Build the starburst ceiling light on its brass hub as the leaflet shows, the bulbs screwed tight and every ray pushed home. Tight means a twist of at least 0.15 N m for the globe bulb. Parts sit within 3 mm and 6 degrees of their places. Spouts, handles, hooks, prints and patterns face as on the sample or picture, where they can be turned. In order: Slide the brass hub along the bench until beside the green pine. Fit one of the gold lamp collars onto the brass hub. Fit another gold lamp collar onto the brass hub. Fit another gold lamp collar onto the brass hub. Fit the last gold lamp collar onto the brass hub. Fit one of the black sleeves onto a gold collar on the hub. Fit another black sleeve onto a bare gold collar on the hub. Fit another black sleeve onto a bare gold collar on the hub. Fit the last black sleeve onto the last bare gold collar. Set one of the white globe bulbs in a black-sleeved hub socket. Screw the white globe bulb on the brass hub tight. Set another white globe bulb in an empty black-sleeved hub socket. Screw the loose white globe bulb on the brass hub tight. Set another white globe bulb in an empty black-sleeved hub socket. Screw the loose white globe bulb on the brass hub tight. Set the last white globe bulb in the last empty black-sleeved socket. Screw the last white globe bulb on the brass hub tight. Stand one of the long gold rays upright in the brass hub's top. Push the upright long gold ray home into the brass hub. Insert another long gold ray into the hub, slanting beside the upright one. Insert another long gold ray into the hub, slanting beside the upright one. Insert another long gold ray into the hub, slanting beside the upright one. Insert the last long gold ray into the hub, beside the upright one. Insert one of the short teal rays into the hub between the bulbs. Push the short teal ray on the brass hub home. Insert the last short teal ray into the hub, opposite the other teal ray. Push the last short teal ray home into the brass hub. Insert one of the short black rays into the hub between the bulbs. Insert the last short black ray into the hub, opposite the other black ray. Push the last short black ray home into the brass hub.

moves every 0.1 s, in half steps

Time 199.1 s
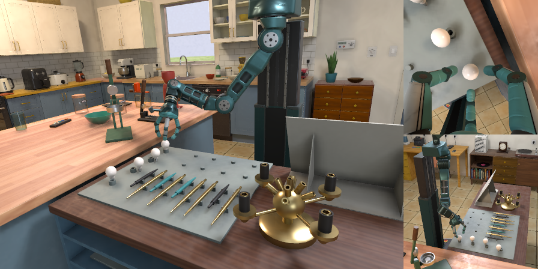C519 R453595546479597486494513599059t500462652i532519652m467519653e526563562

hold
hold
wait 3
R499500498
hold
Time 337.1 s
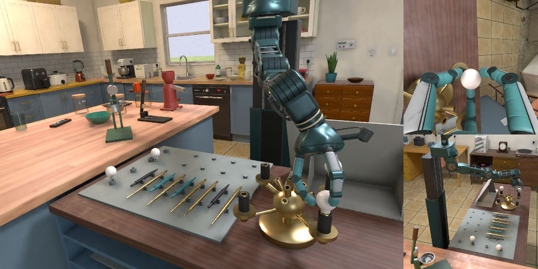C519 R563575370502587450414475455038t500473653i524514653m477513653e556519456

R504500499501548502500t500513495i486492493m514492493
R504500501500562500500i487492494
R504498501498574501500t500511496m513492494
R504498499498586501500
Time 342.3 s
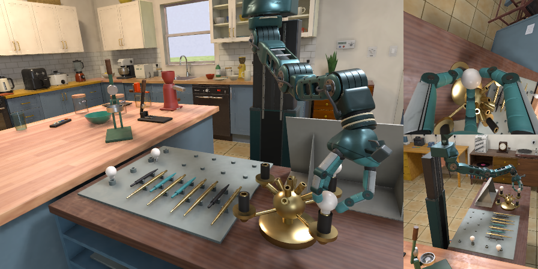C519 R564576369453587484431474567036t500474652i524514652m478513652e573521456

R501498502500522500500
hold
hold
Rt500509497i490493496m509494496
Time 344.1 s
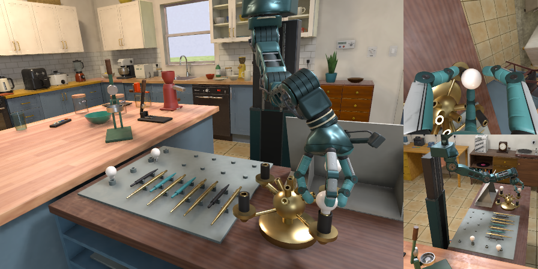C519 R563576370488586451406474477053t500465653i530517652m470517652e561530460

R496498499500434500500
R498498501502458499500
hold
R500500500500498500500
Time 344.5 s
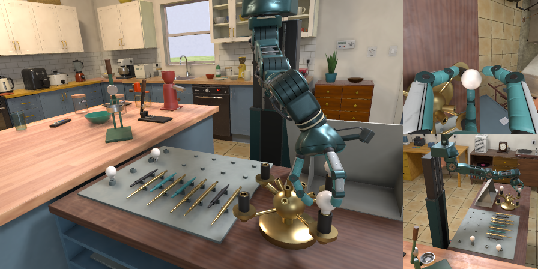C519 R563575370501587450415475454053t500465653i530517652m470517652e556519456

R500500500
hold
Rt500503500i498499500m502499500
Rt500505500i496498500m504498500
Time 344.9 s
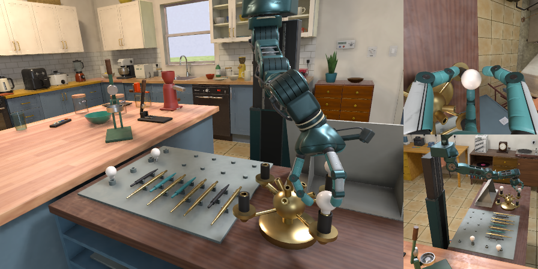C519 R563575370501587450415474454050t500467653i529517652m471517652e556519456

Rt500505500i496498500m504498500
Rt500505500i496498500m504498500
Rt500505500i496498500m504498500
Rt500505500i496498500m504498500
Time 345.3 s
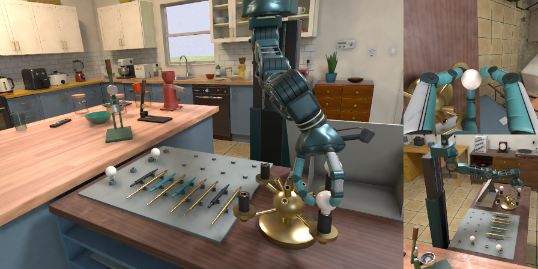C519 R563575370501587450415474454039t500473653i525514653m475514653e556519456

Rt500505500i496498500m504497500
Rt500503498i496498498m504497498
R500500500500504500500t500507497i491495496m510495496
R502502499500526500500t500511495i486492493m514492493
R504500499500550500500
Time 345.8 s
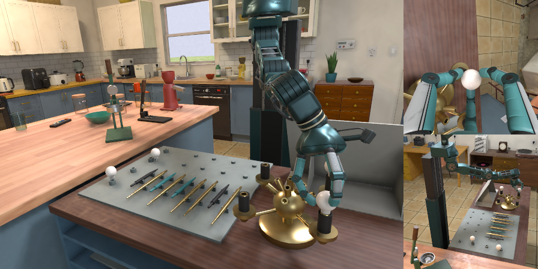C519 R563576370497587450412474461036t500475652i523513652m477513652e557523457

R504500501500564500500
R504500499500576500500i487493495
R506500498500598500500
R505500496500606500500
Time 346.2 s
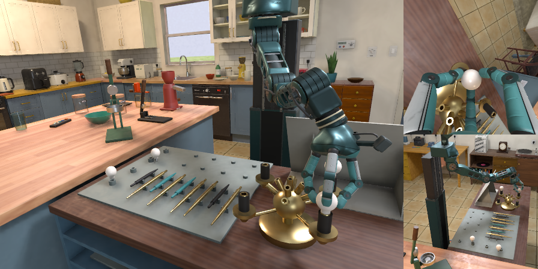C519 R563576369471587460404474514036t500475652i523513652m477513652e565532460

R505500496498592501500
R503498497498578501500
R501498497498566501500
R500498500500540500500
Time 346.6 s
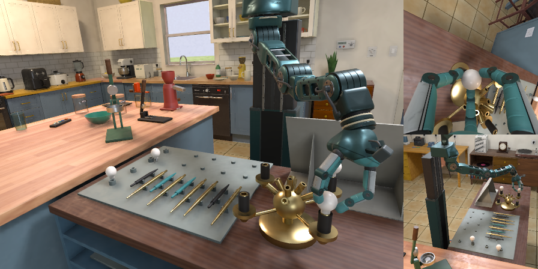C519 R564576369454587480426475562036t500475652i523514652m477513652e573522456

R501498502
R501498502500502500500
hold
hold
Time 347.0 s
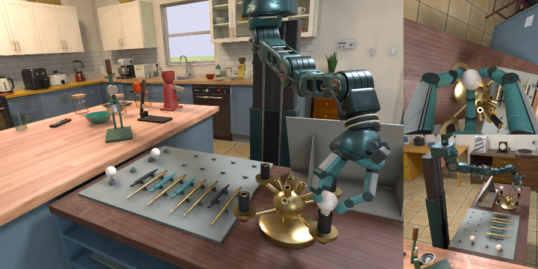C519 R564576369452586486434475570036t500475652i524514652m477513652e574519455

Rt500507497i491494496m509495496
Rt500502499i497498499m503498499
R499498503t500499500i501500500m499500500
Rt500499500i501501500m499501500
Rt500499500i501501500m498501500
R499500503500496500500t500498500i502501500m498501500
R499500503500472500500t500493500i505503500m495503500
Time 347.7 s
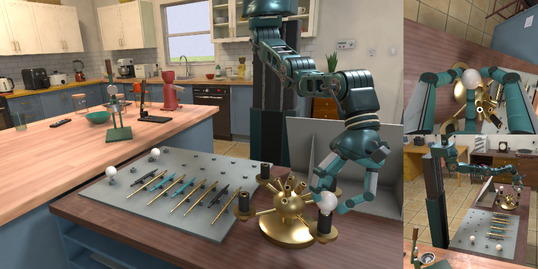C519 R564575369452587485433475570042t500472652i526515652m475515652e574520456

R497500505500448500500
R496500506500434500500
R493500504500422500500
R495500504500414500500
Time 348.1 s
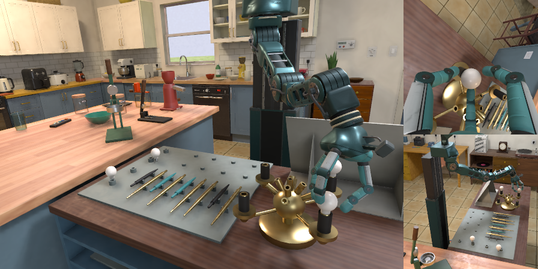C519 R563576370463586466409474533052t500465652i530517652m470517652e568532460

R495500504500410500500
R494500502501414497500
R494498500501426497500
R495498497500436500500
